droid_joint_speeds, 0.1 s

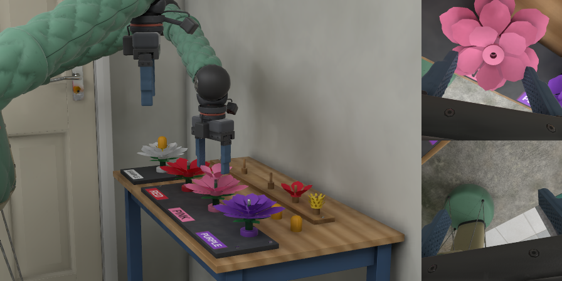R joints 115 72 -85 125 -67 108 -123, 547 -372 362, 0 0 -100, 0 -100 0, 110. L joints 111 25 -111 109 104 -73 117, 686 -28 130, 0 1 -100, 62 -79 -1, 81. Torso joints 542. Camera 612 -1721 565, 4 98 -21, 100 -4 -1

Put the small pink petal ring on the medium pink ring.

[0.01, 0.00, 0.00, -0.01, 0.01, 0.01, 0.00, 0.00, 0.01, -0.02, -0.05, 0.00, 0.00, 0.05, 0.00, 0.36, -0.006]
